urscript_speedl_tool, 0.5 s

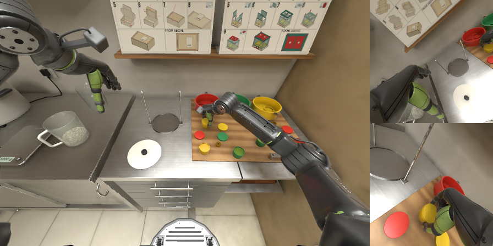R 115 491 489, 0 100 1, -30 -1 95, 33, tips 15 13 124, 15 78 126, 6 44 71, -10 40 63, -21 40 57. L -229 225 328, 0 100 0, 0 0 -100, 96, tips 15 12 123, 21 -106 124, 4 -106 125, -13 -107 122, -28 -104 102. Base. Head 0 46. Camera 541, 0 72 69, 100 0 0

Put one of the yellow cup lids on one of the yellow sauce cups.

speedl(in_tool([0.001, -0.001, 0.003, 0.00, 0.00, 0.00]), a=5) # right
rq_move(208) # right
set_thumb([0.000, 0.000, 0.000]) # right
set_index([0.000, 0.000, 0.000]) # right
set_middle([0.000, 0.000, 0.000]) # right
set_ring([0.000, 0.000, 0.000]) # right
set_little([0.000, 0.000, 0.000]) # right
speedl(in_tool([0.000, 0.000, 0.000, 0.00, 0.00, 0.00]), a=5) # left
rq_move(0) # left
set_thumb([0.000, 0.000, 0.000]) # left
set_index([0.000, 0.000, 0.000]) # left
set_middle([0.000, 0.000, 0.000]) # left
set_ring([0.000, 0.000, 0.000]) # left
set_little([0.000, 0.000, 0.000]) # left
set_base([0.000, 0.000, 0.000])
set_head([0.00, 0.00])
